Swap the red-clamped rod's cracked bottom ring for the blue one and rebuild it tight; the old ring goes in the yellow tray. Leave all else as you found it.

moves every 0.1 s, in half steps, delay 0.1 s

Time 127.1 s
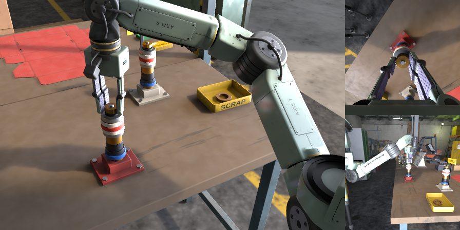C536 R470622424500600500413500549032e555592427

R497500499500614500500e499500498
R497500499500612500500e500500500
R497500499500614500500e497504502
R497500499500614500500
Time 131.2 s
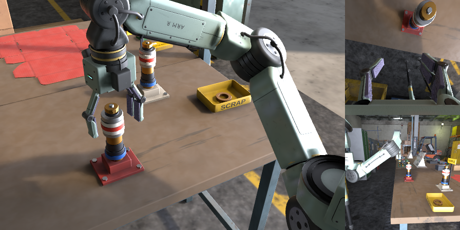C536 R477612393500600500575500566090e553588424

hold
hold
hold
hold
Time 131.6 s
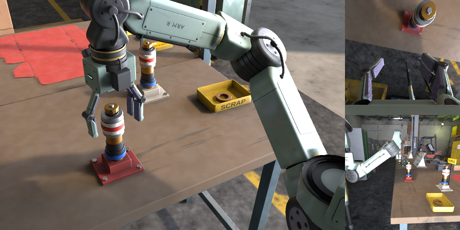C536 R477612393500600500576500566090e553588424

hold
hold
hold
hold
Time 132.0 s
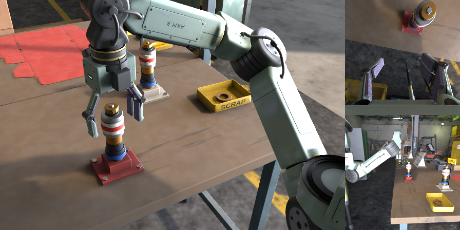C536 R477612393500600500576500566090e553588424

done
